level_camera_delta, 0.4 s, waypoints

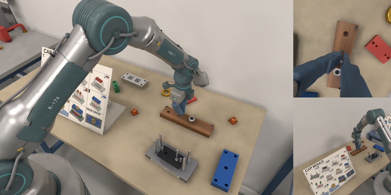R 111 698 638, 0 100 0, 62 0 79, 4. Base. Camera 758, -4 69 72, 100 6 0

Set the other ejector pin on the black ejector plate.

R500470495500500500496 B500500500
